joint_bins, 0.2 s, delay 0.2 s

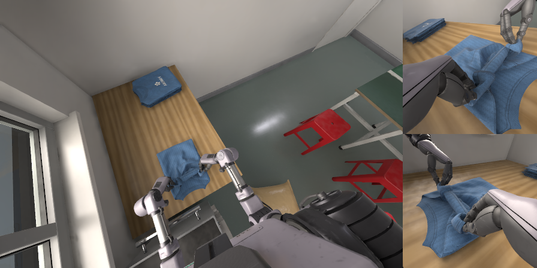R joints -14 -6 98 40 -76 -40, 292 -77 66, -33 38 -86, 76 65 0, 0, tips 15 39 125, 21 54 126, 5 53 127, -11 47 121, -28 49 109. L joints -21 -7 106 27 -65 -31, 294 132 62, -21 -26 -94, -89 46 7, 1, tips 14 -36 125, 21 -51 126, 5 -52 126, -11 -47 122, -28 -49 109. Torso joints 629. Base. Camera 210 -24 936, 33 -16 -93, -43 -90 0

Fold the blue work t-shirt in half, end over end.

128 128 125 128 131 125 0 128 128 128 128 128 128 128 128 128 128 128 128 128 128 128 128 129 124 130 132 126 0 128 128 128 128 128 128 128 128 128 128 128 128 128 128 128 128 128 128 128
